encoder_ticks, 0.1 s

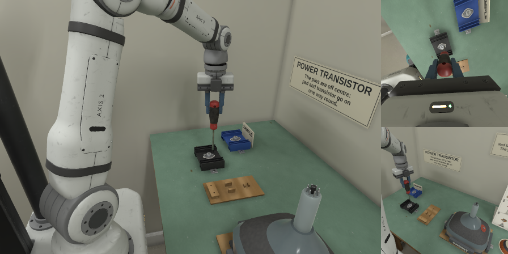R joints -39 14 101 -1 65 -36, 440 300 963, 0 -1 -100, 96 -26 0, 31. Torso joints 363. Camera 189 -386 1285, 21 86 -47, 97 -24 -1
1610,2211,3200,2042,2787,1639,31,363

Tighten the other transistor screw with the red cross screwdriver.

1608,2204,3196,2042,2797,1364,22,363
